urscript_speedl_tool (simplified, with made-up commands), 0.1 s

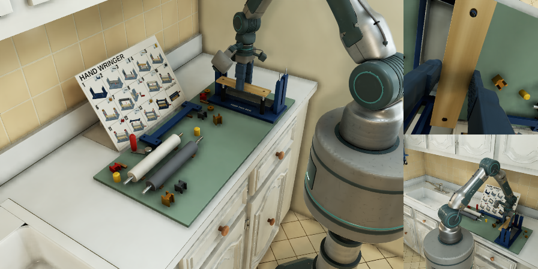R 138 721 1279, -5 100 -8, -55 -10 -83, 46. Base. Camera 852, -1 60 80, 100 2 0

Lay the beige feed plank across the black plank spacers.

speedl(in_tool([0.003, 0.000, 0.021, 0.04, 0.02, 0.00]), a=5)
rq_move(152)
set_base([0.000, 0.000, 0.00])
